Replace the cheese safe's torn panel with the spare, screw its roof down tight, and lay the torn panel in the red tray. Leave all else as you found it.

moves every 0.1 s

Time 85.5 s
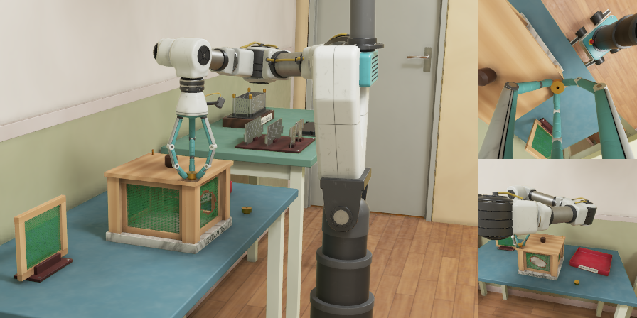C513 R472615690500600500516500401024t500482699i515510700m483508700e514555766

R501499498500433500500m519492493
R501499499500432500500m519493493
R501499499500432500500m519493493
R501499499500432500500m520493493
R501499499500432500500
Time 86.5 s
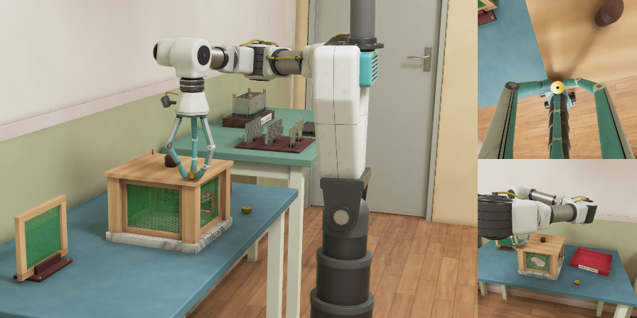C513 R472615690500600500584500554023t500483699i516510700m484508699e514553767

R500499499500431500500t500517494i476484490m525492490
R500499499500432500500t500518494i474483489m527491489
R500499499500432500500
R500499500500432500500i475484489e503496502
R500498500500431500500m527491489
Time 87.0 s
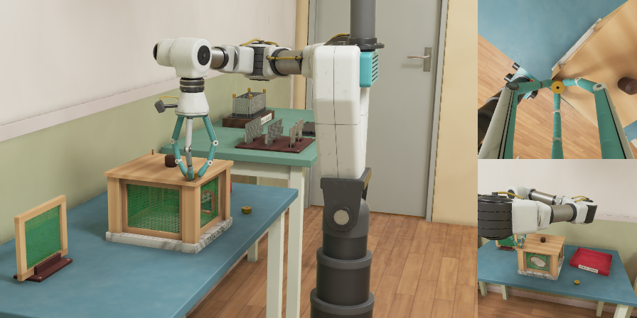C513 R472615690500600500501500600023t500483699i516509699m484508699e514553767

R500498499500431500500
R500499499500431500500
R499499499500431500500
R499499499500431500500
R499499499500432500500
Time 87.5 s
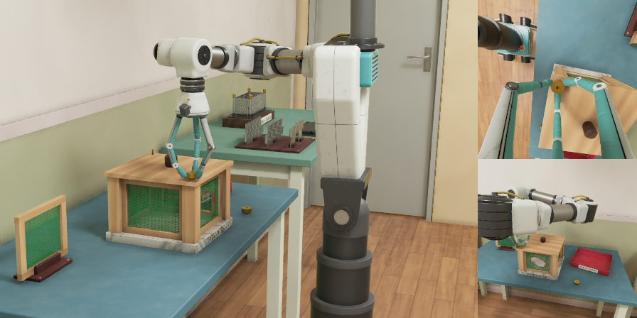C513 R472615691500600500416500554023t500483699i516509699m485508699e514552767

R499499498500432500500e503497503
R500499498500432500500
R500498498500431500500
R500499498500431500500
R500499498500435500500
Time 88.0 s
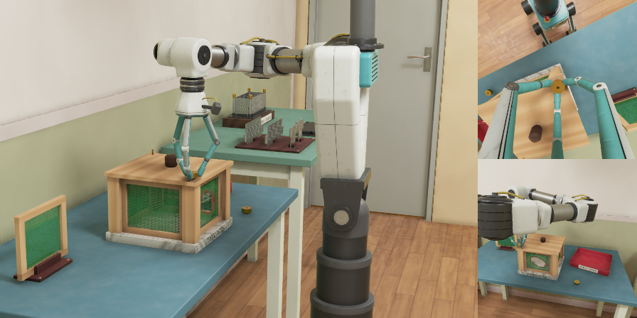C513 R472615691500600500408500460023t500483699i516509699m485509699e515551767

R500499498500453500500i474485489m527492489
hold
hold
hold
hold
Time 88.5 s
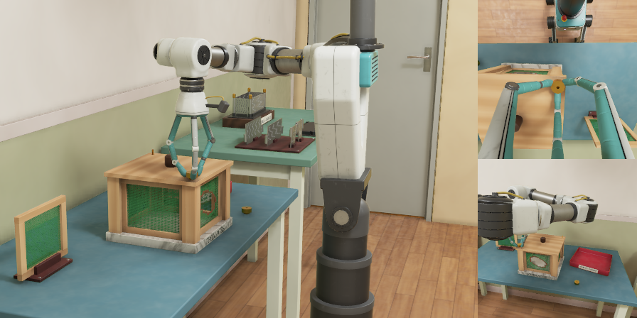C513 R472615691500600500426500433023t500483699i516509699m485509699e515552767

hold
Rt500509497i486493495m514496495
R501499497500502500500t500501500i500500501m500500501
R501499497500504500500t500499500i501500500m499500500
R501499498500508500500t500498500i501501500m499501500
R501499498501526500500i501501499m499501499
R501499498501546500500t500498500i502502500m499502500e503498503
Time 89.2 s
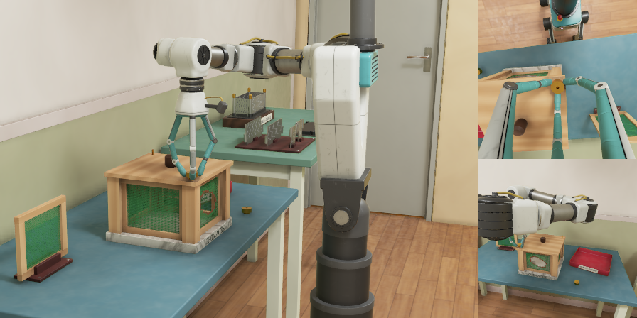C513 R472615690500600500415500447028t500480699i518510700m483510699e514552767

R501499498500561500500t500495500i504502500m496502500
R500499499500568500500t500494500m496502500
R501499499500570500500t500497500i502501500
R501499499500570500500
R501499499501570501500
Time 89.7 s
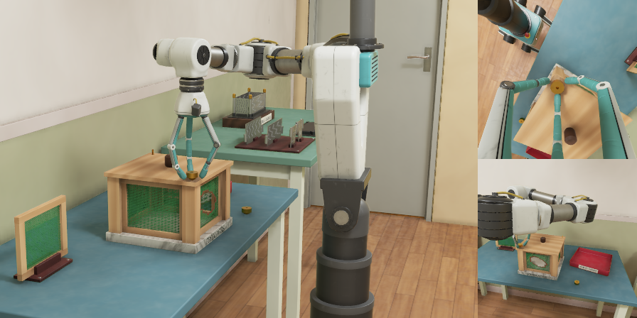C513 R472615690500600500409500541037t500475699i522512700m479513699e514552767

R501499499501570501500
R501499499500570500500e504499502
R500499498500570500500
R500499499500570500500
R501499498500570500500
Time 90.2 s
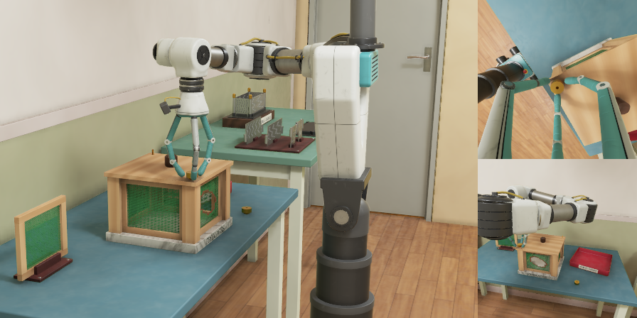C513 R472615690500600500487500599037t500475699i522512700m479513699e514552767

R501499499500570501500
R501499499501570501500
R501499499501570500500e503500503
R500499498500570500500
R500499498500570500500
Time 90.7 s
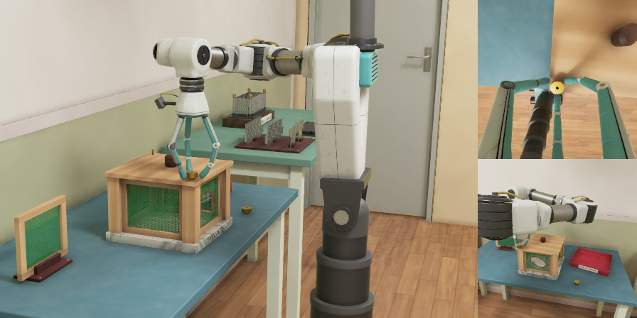C513 R472615690500600500577500564037t500475699i522512700m479513699e514553767

R501499499500570500500
R501499499501570500500
R501499499501570500500
R500498498501570500500e502500502
R500498498500570501500
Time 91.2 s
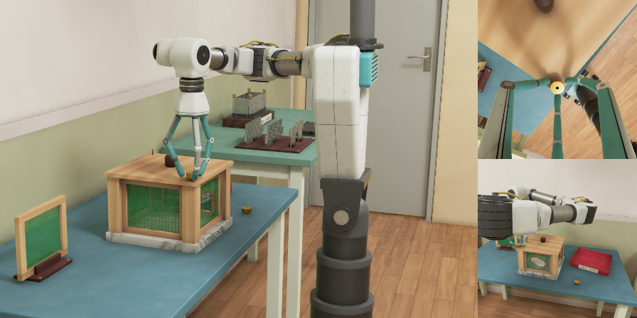C513 R472615690500600500595500468037t500475699i522512700m479513699e514554767

R501499499500570501500
R501499499500569500500
R501499499500570500500
R500499499500570500500e503500502
R501499498501570500500
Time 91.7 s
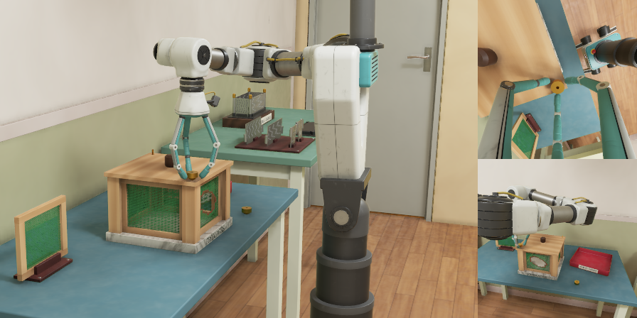C513 R472615690500600500523500403037t500475699i522512700m479513699e515554767

R501499499501566500500
R501499498500547500500
R500499499500526500500
hold
R501499499
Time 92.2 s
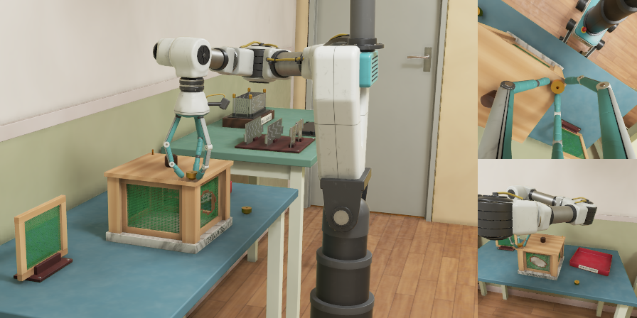C513 R472615691500600500471500404037t500475699i522512700m479513699e514554766

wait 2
R501499498500499500500t500504500i495497500m504497500
R501499498500498500500
R500499498500496500500t500504500i495498500
R500499499500494500500t500504500i495497500m504498500
R500499499500487500500t500504500i495497499m504498500
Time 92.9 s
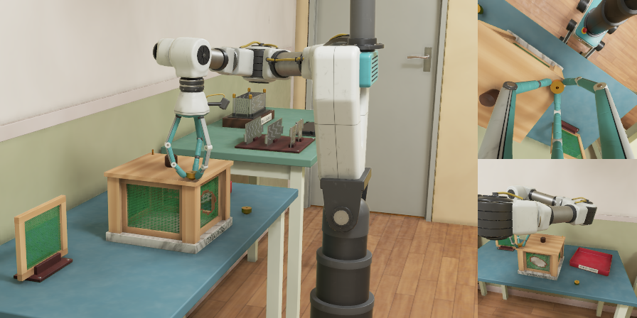C513 R472615690500600500475500403027t500479699i517510700m483510699e514555766

R501499499500478500500t500499500i499500499
R501499499500462500500t500505498i491495496m507496497
R501499499500446500500t500516494i479486491m520490492
R501499499500435500500t500520493i474484489m525487489e503497502
R501498499500430500500t500518494
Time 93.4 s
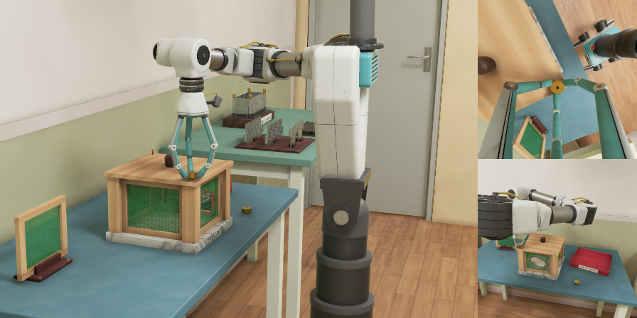C513 R472615690500600500532500405023t500482698i515510699m484507699e514554767

R501498499500429500500m525489490
R501498499500429500500t500516495i476483490
R501498499500428500500t500518494i475482488m528490489
R501498499500428500500t500516495i477483490m526491490e503497502
R501498499500428500500t500518494i476482489m528490489
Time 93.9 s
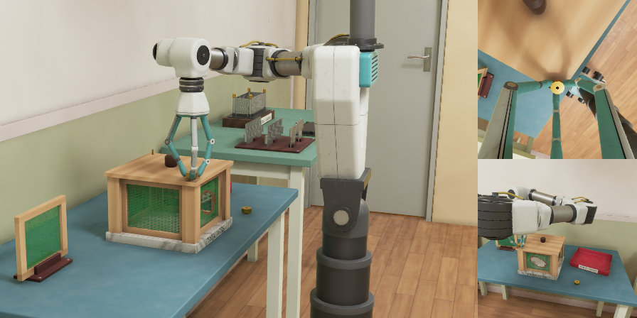C513 R472615690501600500598499479022t500483698i514511699m483506699e514554767

R501498499500429500500t500521493i472480487m531489487
R501498499500429500500t500523491i469478484m535487485
R501498499500428500500t500525491i467477483m536486484
R501498499500428500500m536487484e504497504
R501498499500428500500t500524491
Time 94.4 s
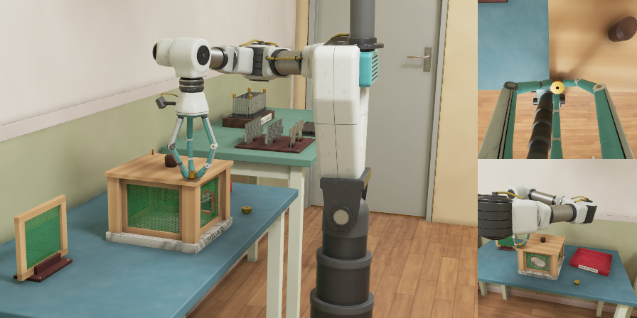C513 R472615690501600500568499574022t500483698i514510699m484506699e514553766

R500498499500428500500
R500498499499429500500
R500498499499429500500
R500498499499429500500
R500498499500428500500m537488484e503497502
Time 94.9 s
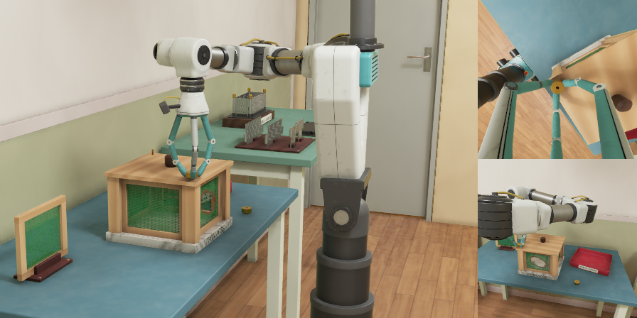C513 R472615690500600500471500596022t500483698i514510699m484506699e514553767

R500498499500428500500
R500498499500428500500
R500498499500428500500
R500498498500428500500
R500498498500429500500
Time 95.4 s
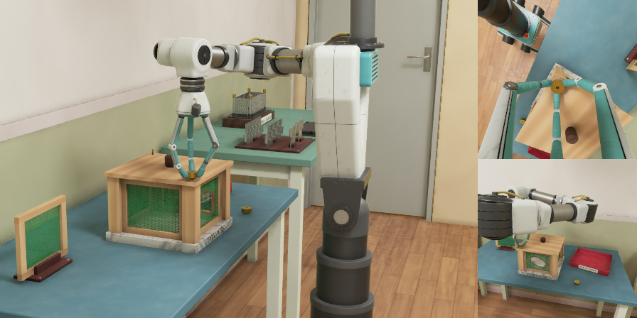C513 R472615691500600500403500523022t500483698i515510699m485507699e515552767

R500498498500429500500i467477483m536489484e502497501
R501498498500432500500
R501497498500451500500
R501495498i464479482m534486485
hold
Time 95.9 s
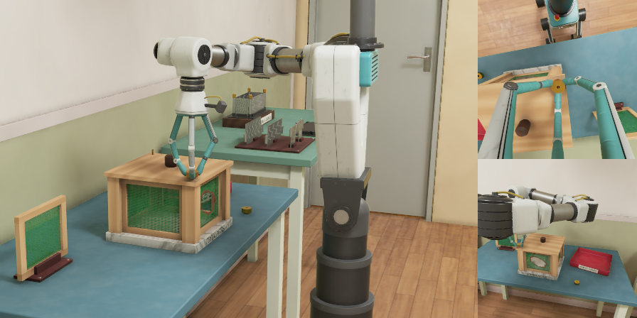C513 R472614691500600500417500445022t500483698i517509700m487509698e515551767

hold
Rt500515495i471485487m524490490
Rt500517495i469484486m526489489
Rt500520493i465482483m529487487
Rt500518495i467483485m526489489
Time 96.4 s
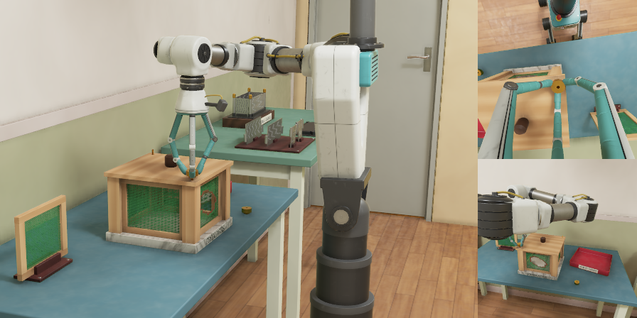C513 R472614691500600500418500443022t500483698i517509700m486509698e515551767

R501496498t500522492i463481481m531486486
R501492498t500520494i465482483m529487488
R501486500t500516495i469484486m525490490
R502480504500503500500t500515496i471485487m523491491
R504478516500507500500i470485487
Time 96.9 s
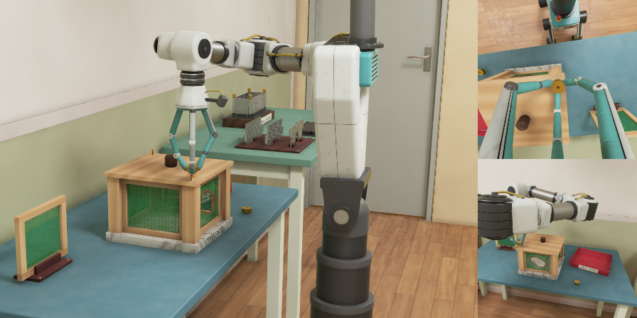C513 R472610691500600500417500444022t500483698i516510700m486508699e515549767

R507480533500513500500
R509485550501518500500t500518494i467484484m527489489
R512490562500522500500t500520493i464481482m530487487
R513493567500524500500t500523492i461480480m533485485
R513495569500525500500e567495523
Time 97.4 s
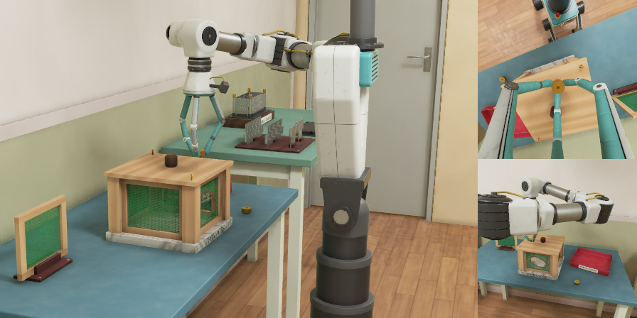C513 R475604711500600499406499467022t500483698i516510700m486508699e534547777

R512495569501525499500i462480481e564494519
R512495569501525499500t500522492
R512497569501525500500
R513500569501525500500
R513506568501525500500
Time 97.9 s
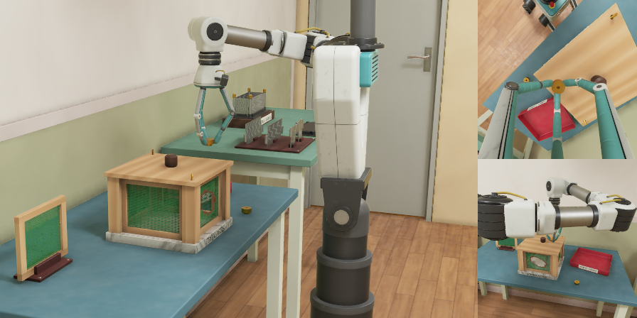C513 R481604741500600500400500503022t500484698i515511700m485508699e558545782

R513513567501525500500
R512523563501525500500
R511533559501525500500
R510543552501525500500i462479480m534487485
R508551544501525500500
